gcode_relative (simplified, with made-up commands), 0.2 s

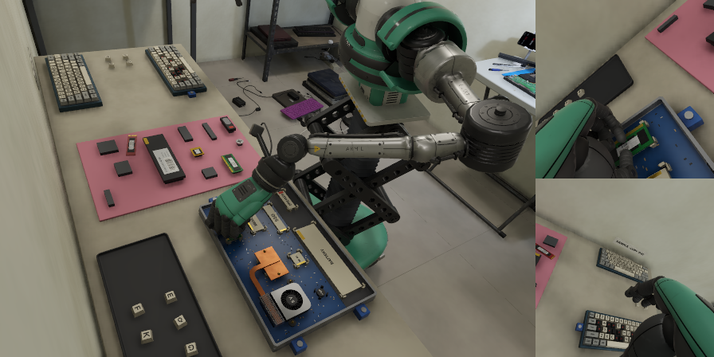R 490 -86 290, 0 0 -100, 100 0 0, 96, tips 15 -12 123, 21 106 124, 4 106 125, -13 107 122, -28 104 102. L 485 458 22, 0 1 -100, -94 -35 0, 2, tips 17 -34 107, 18 -60 108, 6 -43 74, -10 -40 66, -22 -39 60. Base. Camera 567 937 620, -21 -71 -67, -98 16 14

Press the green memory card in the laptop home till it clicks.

T2 G91 G1 X0.0 Y0.0 Z0.0 A0.0 B0.0 C0.0 S3.6
T2 M100 (thumb) 0.0 1.0 -0.1
T2 M100 (index) 0.1 -1.2 -0.7
